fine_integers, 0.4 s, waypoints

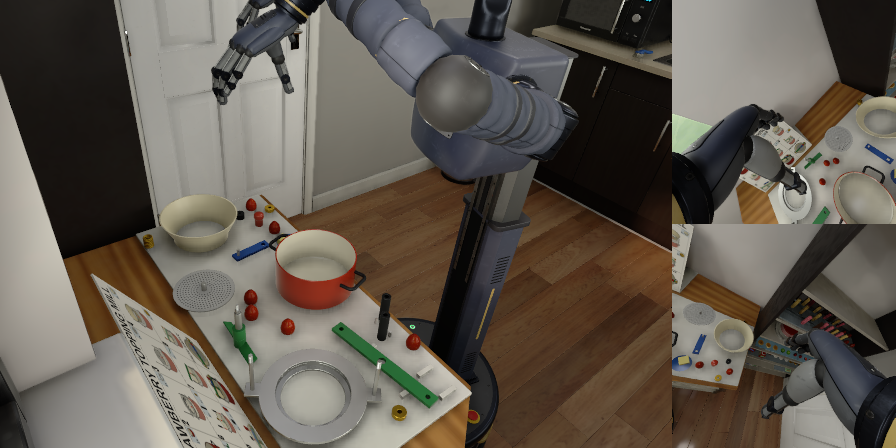R 407 -341 463, 0 0 -100, 100 0 0, 96, tips 15 -12 123, 21 106 124, 4 106 125, -13 107 122, -28 104 102. L 536 44 496, 0 0 -100, -100 0 0, 96, tips 15 12 123, 21 -106 124, 4 -106 125, -13 -107 122, -28 -104 102. Camera 730 852 827, -33 -74 -59, -93 37 6
40672,-34112,46255,-22196,-22219,0,9600,1492,-1201,12307,2112,10563,12425,394,10632,12533,-1256,10667,12163,-2816,10435,10224,53554,4381,49632,22212,-22210,-12,9600,1510,1199,12309,2107,-10567,12423,399,-10622,12529,-1252,-10688,12155,-2813,-10439,10221

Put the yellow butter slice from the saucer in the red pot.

41663,-32873,46304,-21857,-22551,-1,9600,1492,-1200,12307,2112,10562,12425,393,10631,12533,-1256,10666,12164,-2816,10434,10224,53371,5995,49708,22550,-21871,-10,9600,1510,1199,12309,2107,-10567,12423,399,-10622,12529,-1252,-10688,12155,-2813,-10439,10220
